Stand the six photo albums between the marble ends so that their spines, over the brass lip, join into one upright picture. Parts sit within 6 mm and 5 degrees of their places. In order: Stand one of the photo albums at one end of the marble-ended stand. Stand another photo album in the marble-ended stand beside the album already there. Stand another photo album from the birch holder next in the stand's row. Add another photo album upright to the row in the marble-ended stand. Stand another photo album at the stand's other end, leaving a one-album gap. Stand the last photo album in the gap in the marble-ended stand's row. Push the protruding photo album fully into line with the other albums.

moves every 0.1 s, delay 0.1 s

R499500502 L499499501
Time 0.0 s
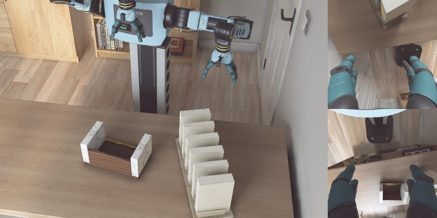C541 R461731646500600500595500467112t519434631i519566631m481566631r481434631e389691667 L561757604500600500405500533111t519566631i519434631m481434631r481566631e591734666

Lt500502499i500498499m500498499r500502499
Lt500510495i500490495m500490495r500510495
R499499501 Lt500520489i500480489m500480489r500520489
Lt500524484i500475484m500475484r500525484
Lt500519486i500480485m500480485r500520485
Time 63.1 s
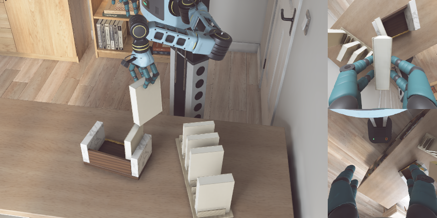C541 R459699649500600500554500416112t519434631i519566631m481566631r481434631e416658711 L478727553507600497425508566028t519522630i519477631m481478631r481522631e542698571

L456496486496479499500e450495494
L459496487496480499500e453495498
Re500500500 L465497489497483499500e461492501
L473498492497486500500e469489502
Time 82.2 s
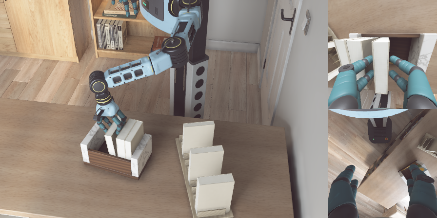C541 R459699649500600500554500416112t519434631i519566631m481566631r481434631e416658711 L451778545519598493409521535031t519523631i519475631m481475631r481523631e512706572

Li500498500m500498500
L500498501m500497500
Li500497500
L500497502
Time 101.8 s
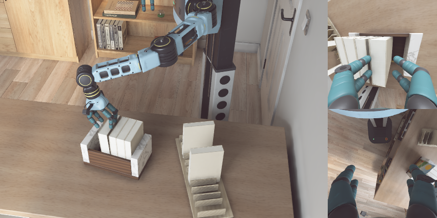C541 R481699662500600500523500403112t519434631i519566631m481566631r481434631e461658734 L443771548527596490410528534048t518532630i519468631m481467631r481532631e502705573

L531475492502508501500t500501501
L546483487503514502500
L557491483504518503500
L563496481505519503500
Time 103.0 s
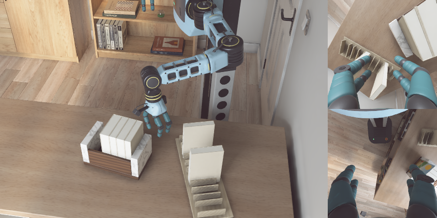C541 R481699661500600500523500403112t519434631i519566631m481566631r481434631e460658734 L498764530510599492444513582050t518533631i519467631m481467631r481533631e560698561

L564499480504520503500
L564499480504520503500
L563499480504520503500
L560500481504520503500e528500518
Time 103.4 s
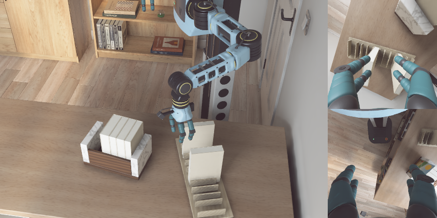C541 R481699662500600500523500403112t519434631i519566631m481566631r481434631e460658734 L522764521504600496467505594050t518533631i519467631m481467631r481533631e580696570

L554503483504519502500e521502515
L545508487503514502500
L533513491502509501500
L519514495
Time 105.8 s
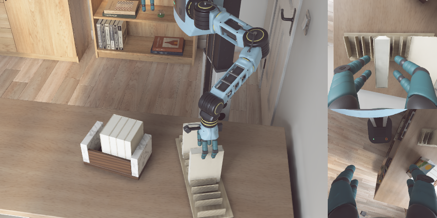C541 R481699661500600500523500403112t519434631i519566631m481566631r481434631e460658734 L540779516500600500487500599050t518533631i519467631m481467631r481533631e585697573

hold
hold
Lt500494500i500506500m500506500r500494500
Lt500488500i500512500m500512500r500488500
Lt500487500i500512500m500512500r500488500
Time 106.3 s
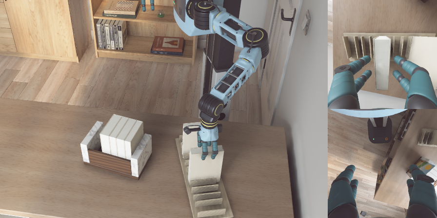C541 R481699662500600500523500403112t519434631i519566631m481566631r481434631e460658734 L540779516500600500487500599040t518528632i519471631m481471631r481529631e585698573

Lt500487500i500512500m500512500r500488500
Lt500494500i500510500m500511500r500489500
Lt500494497i500508497m500508497r500494498
Lt500485493i500523490m500522490r500480491
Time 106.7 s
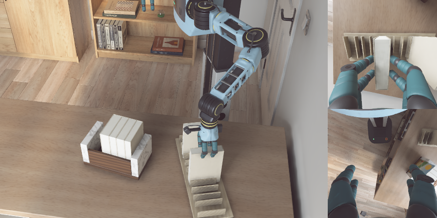C541 R481699662500600500523500403112t519434631i519566631m481566631r481434631e460658734 L540779516500600500487500599028t518521632i519477632m481477632r481522632e585697573

Lt500476488i500535481m500534481r500468482
Lt500474488i500537480m500537480r500465481
hold
hold
hold
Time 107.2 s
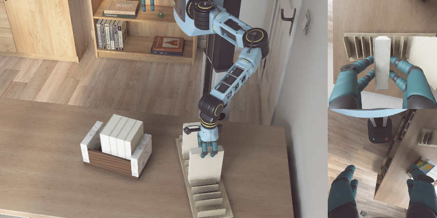C541 R481699662500600500523500403112t519434631i519566631m481566631r481434631e460658734 L540779516500600500487500599025t518520631i519478631m481479631r481520631e585698573

L501492502t500476489e501502501
L501483502e504502503
L501470502
L500458502
L500447502
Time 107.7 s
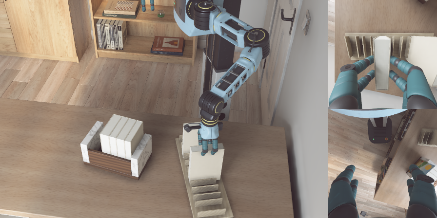C541 R481699661500600500523500403112t519434631i519566631m481566631r481434631e460658734 L540775516500600500487500599025t518520631i519478631m481479631r481520631e586698574

L500440502e504492504
L500436501e502494502
L501436501e499496499
L501436501
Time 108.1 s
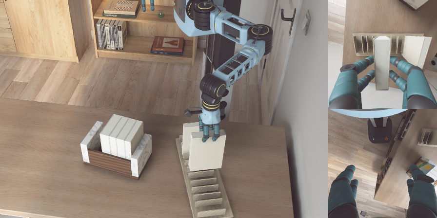C541 R481699661500600500523500403112t519434631i519566631m481566631r481434631e460658734 L540753516500600499487501599025t518520631i519478631m481479631r481520631e589695576

L499438502
L491443505501495500500
L480451509501490500500e486484491
L464466515500485499500e483480490
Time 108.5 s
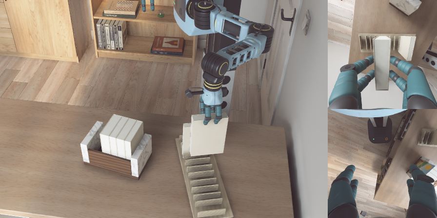C541 R481699661500600500523500403112t519434631i519566631m481566631r481434631e460658734 L539735516500600500486500599025t518520631i519478631m481479631r481520631e588692575

L452482519500483499500e479485487
L444492522500483500500
L442497522500483501500
L442498523500484501500
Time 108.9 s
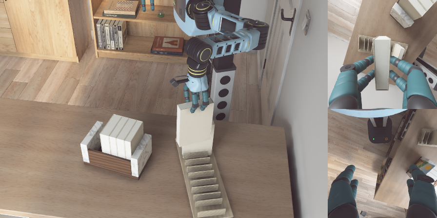C541 R480699662500600500523500403112t519434631i519566631m481566631r481434631e460658734 L522727522501600500465500594025t518520631i519478631m481479631r481520631e578687569

L443498523500484501500
L443498523500484501500
L442498523500483500500
L442497523500483500500
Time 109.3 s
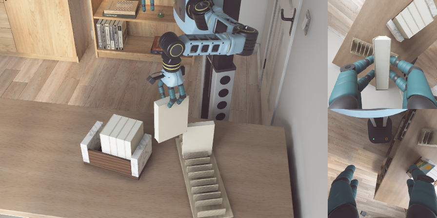C541 R481699661500600500523500403112t519434631i519566631m481566631r481434631e460658734 L504727528501600500449500586025t518520631i519478631m481479631r481520631e569689564

L442498523500483501500
L442498523500484501500
L443498523500484501500
L443497523500484501500e443514498
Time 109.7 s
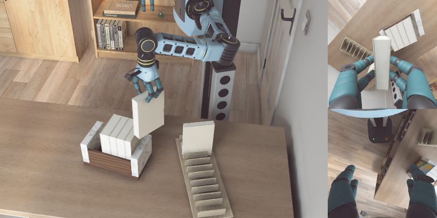C541 R480699661500600500523500403112t519434631i519566631m481566631r481434631e460658734 L481727536501600500431500572025t518520631i519478631m481479631r481520631e547697559

L443497523500484500500e442509503
L442497523499484500500
L442498523499484500500
L443498523499484501500e445497515
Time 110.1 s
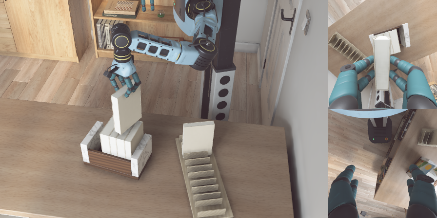C541 R481699661500600500523500403112t519434631i519566631m481566631r481434631e461658734 L460727544501600501418500557025t518520631i519478631m481479631r481520631e526700561

L445498522499484501500e448490518
Re500499499 L452497519499486501500e455488520
L460496516499488501500
L473497512499492501500
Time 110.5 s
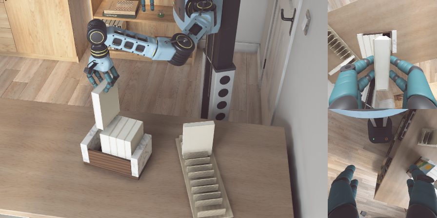C541 R480699661500600500523500403112t519434631i519566631m481566631r481434631e461657734 L441727551501600501409501541025t518520631i519478631m481479631r481520631e510697567

L484497508499495501500
L493497504
hold
hold
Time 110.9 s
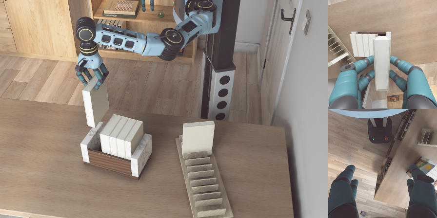C541 R480699661500600500523500403112t519434631i519566631m481566631r481434631e461657734 L435727553501600501407500536025t518520631i519478631m481479631r481520630e506696570

hold
Li500537479
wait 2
L502498502
L503498502
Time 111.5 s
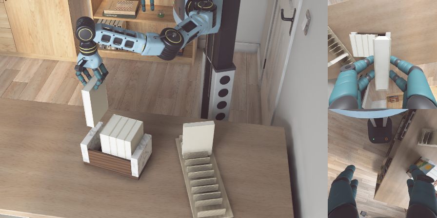C541 R480699661500600500523500403112t519434631i519566631m481566631r481434631e461657734 L435727553500600501407500536025t518520631i519479631m481479631r481520631e506696570

hold
hold
L502497503
hold
hold
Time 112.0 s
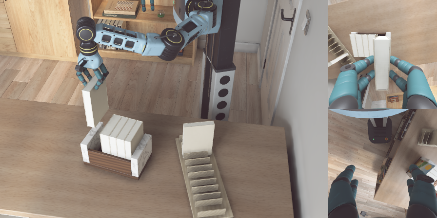C541 R481699661500600500523500403112t519434631i519566631m481566631r481434631e461657734 L435727553500600501407500536025t518520631i519479631m481479631r481520631e506696570

hold
L503505501500500502500
L505514500500500503500
L505527499
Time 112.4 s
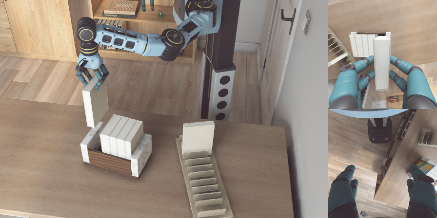C541 R480699662500600500523500403112t519434631i519566631m481566631r481434631e461657734 L436729553499600501407499536025t518520631i519479631m481479631r481520631e508697569

L504538500
L502546501
L501550502
L500549502
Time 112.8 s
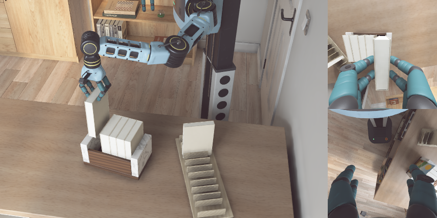C541 R481699661500600500523500403112t519434631i519566631m481566631r481434631e461657734 L436744552498600501407498536025t518520631i519479631m481479631r481520631e511704567

L499546503
L498541503
L497537502
L496533501
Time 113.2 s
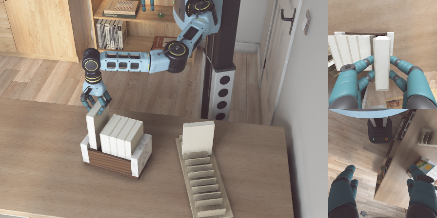C541 R481699661500600500523500403112t519434631i519566631m481566631r481434631e461657734 L435761552498600501407498536025t518520631i519479631m481479631r481520631e511709568

L496530501
L497525501
L498519500t500477490m500536480r500466481
L500515501
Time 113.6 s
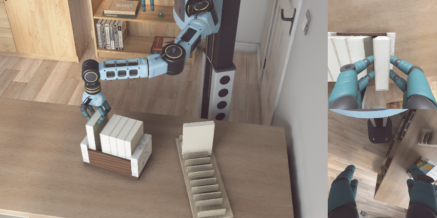C541 R480699661500600500523500403112t519434631i519566631m481566631r481434631e461657734 L433770552498600501407498536025t518520631i519479631m481479631r481520631e510712569

L501513501
L501511501
L500509501
L501506502
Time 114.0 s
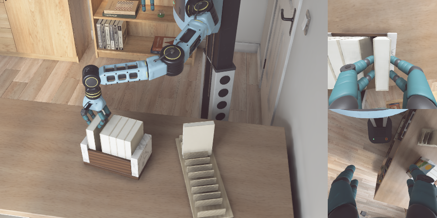C541 R481699662500600500523500403112t519434631i519566631m481566631r481434631e461657734 L433776552498600501407498536025t518520631i519479631m481479631r481520630e509714571

L501502502
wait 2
L500499501500500501500
hold
L501498501
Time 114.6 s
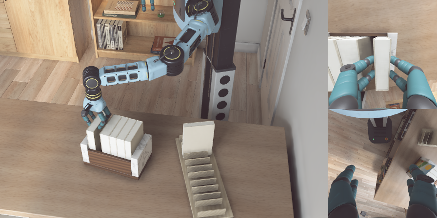C541 R481699662500600500523500403112t519434631i519566631m481566631r481434631e461657734 L433776552498600501407498536025t518520631i519479631m481479631r481520631e509714571

hold
hold
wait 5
L501499501500500500500t500483494i500527487m500527488r500474488
Lt500495499i500508498m500508498r500492498
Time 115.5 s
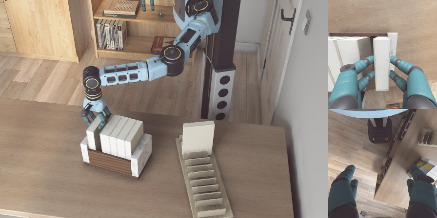C541 R481699662500600500523500403112t519434631i519566631m481566631r481434631e461657734 L433776552498600501407498536025t518520631i519479631m481479631r481520631e509714571

L500500501t500501500i500499500m500499500r500501500
Lt500503500i500497500m500497500r500503500
Lt500503500i500497500m500497500r500503500
hold
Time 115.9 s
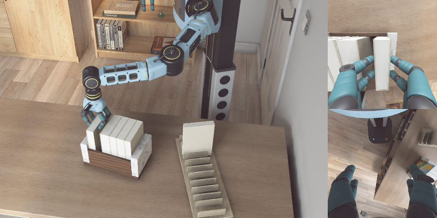C541 R481699662500600500523500403112t519434631i519566631m481566631r481434631e461657734 L433776552498600501407498536031t518523631i519476631m481476631r481523631e508714571

hold
Lt500501500
Lt500501500r500501500
L501498502t500501500m500499500
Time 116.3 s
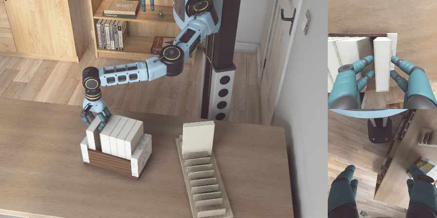C541 R481699661500600500523500403112t519434631i519566631m481566631r481434631e461657734 L433777552498600501407498536033t518525631i519475631m481475631r481525631e508714571

L500498502t500501500
L500498502
L500497502
L501496502
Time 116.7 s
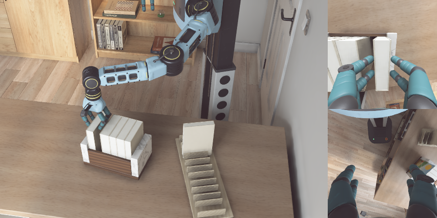C541 R481699662500600500523500403112t519434631i519566631m481566631r481434631e461657734 L433776552498600501407498536035t518526631i519475631m481474631r481525631e508714571

L501494502
L501492501
L502489501t500507500i500493500m500493500r500507500
L505485500t500512500i500487500m500488500r500513500
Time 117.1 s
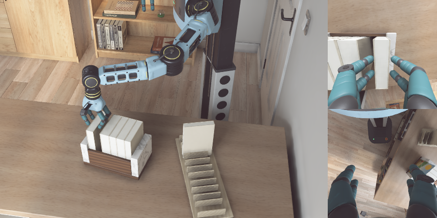C541 R481699662500600500523500403112t519434631i519566631m481566631r481434631e461657734 L433774552498600501407498536035t518526631i519474631m481474631r481525631e508714571

L509480499t500511500
L513475497
L515473496
L512478497
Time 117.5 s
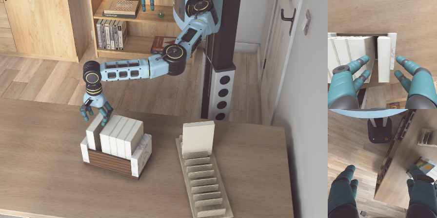C541 R481699662500600500523500403112t519434631i519566631m481566631r481434631e461657734 L436768551498600501407498536058t518537631i519463631m481463631r481537631e513711568

L508485499500500500500
hold
L502496501
hold
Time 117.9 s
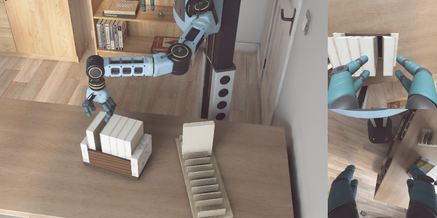C541 R481699662500600500523500403112t519434631i519566631m481566631r481434631e461657734 L438763550498600501407498536059t518538631i519462631m481463631r481538631e514710566

hold
L503499501t500501500i500499500m500498500r500501500
L513499502501498500500t500513500i500487500m500487500r500513500
L526499503503496500500t500525500i500475500m500475500r500525500
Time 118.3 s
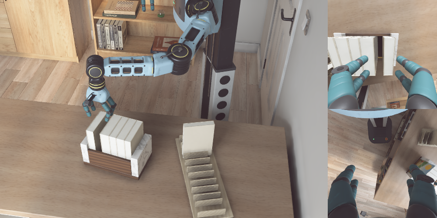C541 R481699662500600500523500403112t519434631i519566631m481566631r481434631e461657734 L438763550498600501407498536061t518539631i519461631m481462631r481538631e516710566

L543499503505494499500t500533495i500467495m500467495r500533495
L556499504507492499500t500527493i500471493m500471493r500529493
L565499504509491498500
L569498505510490498500
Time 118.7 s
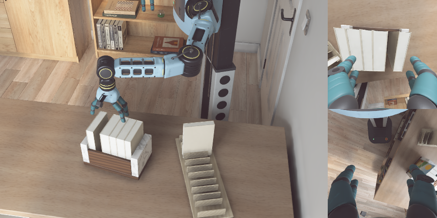C541 R481699661500600500523500403112t519434631i519566631m481566631r481434631e461657734 L453763551498600506404496528111t518573627i519429627m481429627r481571627e533707560

L571498505510490497500
L571498505510490497500t500501499
L570498505510490498500
L570498505510490498500
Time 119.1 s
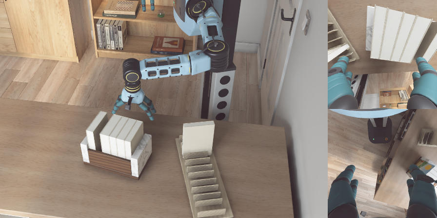C541 R481699662500600500523500403112t519434631i519566631m481566631r481434631e461657734 L477763552498599516401496516111t518577625i519423625m481424625r481577625e555696560

L571499505510490498500e551464517
L571499504510490498500
L571499504510490498500
L570499504510490498500
